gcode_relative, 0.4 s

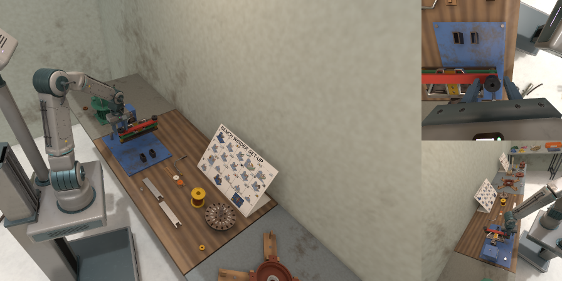R 296 338 1022, 0 0 -100, -91 -41 0, 51. Base. Camera 311 -853 2033, 30 67 -68, 94 -33 9

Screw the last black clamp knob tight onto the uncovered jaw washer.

G91 G1 X0.1 Y0.0 Z-0.5 A-0.1 B-0.2 C26.8 S28.4
M100 (base) -0.1 0.0 0.0
